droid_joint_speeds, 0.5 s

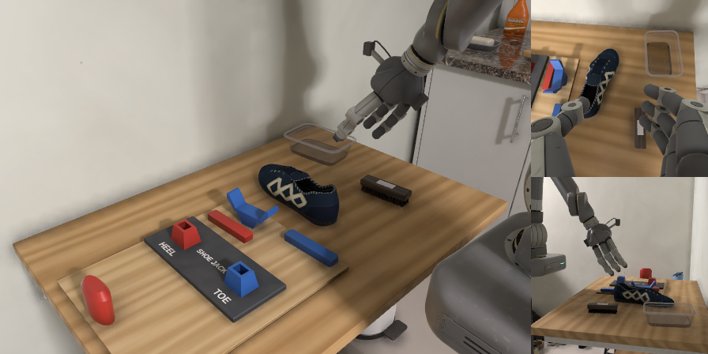R joints 30 2 5 133 44 32 4, 530 -107 186, 53 16 -83, 18 -98 -8, 87, tips 0 -62 176, 30 48 178, 0 48 178, -30 48 178. Torso joints 680. Base. Camera -94 613 588, 70 -52 -49, -60 -80 -1

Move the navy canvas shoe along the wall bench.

[-0.39, 0.06, 0.08, -0.12, -1.20, -0.06, 1.80, 0.65, 0.000, 0.032, 0.000, 0.000, -0.020, 0.000, 0.000, -0.020, 0.000, 0.000, -0.020, 0.000, 0.000, 0.000, 0.000, 0.000]
